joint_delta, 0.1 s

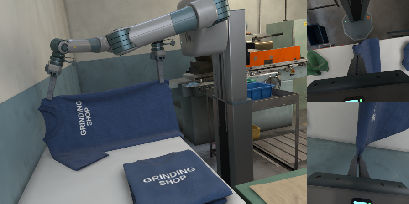R joints 79 4 -74 48 -123 76 -137, 867 -36 1089, 37 0 -93, 0 100 0, 7. L joints 78 2 -93 138 79 -97 135, 282 -35 1088, 0 0 -100, 0 100 0, 4. Torso joints 888. Base. Camera 618 1250 1287, -21 -95 -23, -97 24 -11

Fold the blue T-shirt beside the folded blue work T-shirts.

R500501500503499501502501 L500499501501501500502499 T526 B500500500
